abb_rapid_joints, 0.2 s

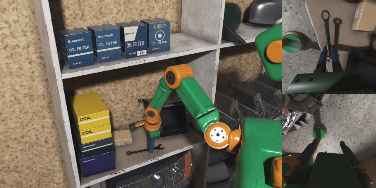R joints 153 -3 141 44 21 115 154, 346 -251 369, 0 0 -100, 0 -100 0, 80. L joints 142 35 137 102 35 17 43, 293 455 39, 21 14 -97, 76 60 25, 13. Torso joints 901. Camera -578 184 743, 85 30 -44, 32 -95 -3
T_ROB_R: MoveAbsJ [153.2,-3.2,140.5,43.6,21.0,115.2,153.9], vmax, fine, tool0;
T_ROB_R: g_MoveTo 80.0;
T_ROB_L: MoveAbsJ [141.9,35.4,136.8,102.0,35.0,17.3,42.6], vmax, fine, tool0;
T_ROB_L: g_MoveTo 13.3;
Set_torso [901.0];

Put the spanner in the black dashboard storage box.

T_ROB_R: MoveAbsJ [153.3,-3.5,140.6,44.3,21.1,114.7,153.9], vmax, fine, tool0;
T_ROB_L: MoveAbsJ [149.2,36.9,139.9,111.2,36.1,1.7,33.9], vmax, fine, tool0;
T_ROB_L: g_MoveTo 0.0;
Set_torso [902.4];
